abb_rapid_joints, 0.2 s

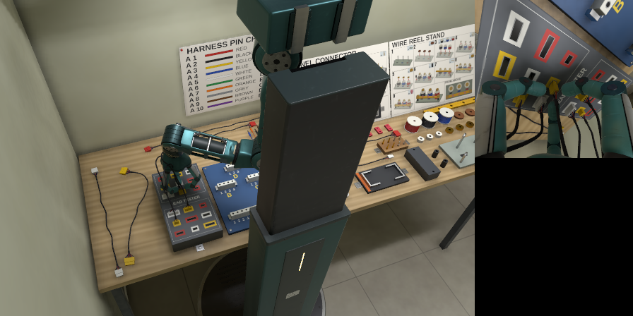R joints -60 -6 108 -22 -90 -120, 219 229 845, -25 1 -97, -97 3 25, 26, tips 0 -22 137, 19 11 137, -18 11 137. Torso joints 775. Base. Camera -611 385 1924, 61 -26 -75, -37 -93 2
MoveAbsJ [-60.5,-6.0,108.0,-22.2,-89.5,-120.1], vmax, fine, tool0;
g_MoveTo 26.5;
Set_thumb [0.0,-21.8,136.8];
Set_index [18.6,10.8,136.7];
Set_middle [-18.5,10.7,136.8];
Set_torso [775.1];
Set_base [0.0,0.0,0.0];

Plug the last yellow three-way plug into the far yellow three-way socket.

MoveAbsJ [-60.2,-5.4,107.6,-21.9,-90.5,-120.2], vmax, fine, tool0;
g_MoveTo 26.9;
Set_thumb [0.0,-21.7,136.8];
Set_index [18.3,10.7,136.6];
Set_middle [-18.4,11.0,136.7];
